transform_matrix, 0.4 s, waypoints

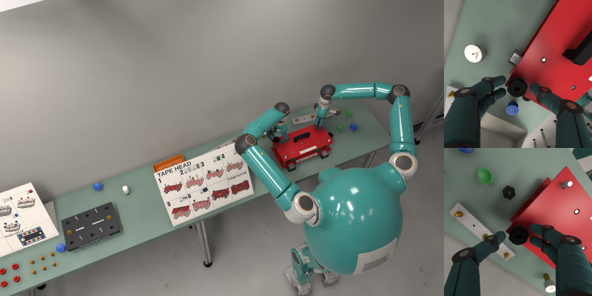R 495 -153 976, 1 1 -100, -71 70 0, 40, tips 0 -29 145, 12 27 147, -12 28 146. L 492 91 976, 2 1 -100, -86 -50 -2, 39, tips 0 29 145, 12 -28 146, -12 -27 146. Base. Camera -490 720 2639, 52 -18 -83, -38 -93 -4
right matrix: -0.703 -0.711 0.006 0.495 -0.711 0.703 0.006 -0.153 -0.009 0.000 -1.000 0.976; gripper: 0.040; thumb: 0.000 -0.029 0.145; index: 0.012 0.027 0.147; middle: -0.012 0.028 0.146
left matrix: 0.502 -0.865 0.016 0.492 -0.865 -0.502 0.012 0.091 -0.002 -0.019 -1.000 0.976; gripper: 0.039; thumb: 0.000 0.029 0.145; index: 0.012 -0.028 0.146; middle: -0.012 -0.027 0.146
base: 0.000 0.000 0.000

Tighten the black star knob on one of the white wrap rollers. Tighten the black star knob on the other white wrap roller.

right matrix: 0.171 -0.985 0.008 0.496 -0.985 -0.171 0.003 -0.152 -0.001 -0.008 -1.000 0.977; index: 0.012 0.028 0.147
left matrix: 0.996 -0.090 0.015 0.493 -0.091 -0.996 0.008 0.090 0.014 -0.010 -1.000 0.975; gripper: 0.040; middle: -0.012 -0.028 0.146
